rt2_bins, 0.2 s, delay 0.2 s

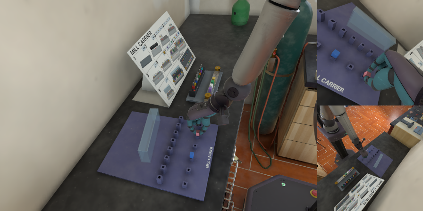R 495 93 43, 0 0 -100, 99 12 0, 0, tips 15 35 124, 16 57 125, 6 43 71, -10 40 63, -21 39 57. Base. Camera 339 593 673, 38 -63 -68, -90 -41 -13

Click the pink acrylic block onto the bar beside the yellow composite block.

0 130 103 144 128 128 126 255 128 128 128 128 128 128 128 128 126 128 129 126 127 128 127 128 128 128
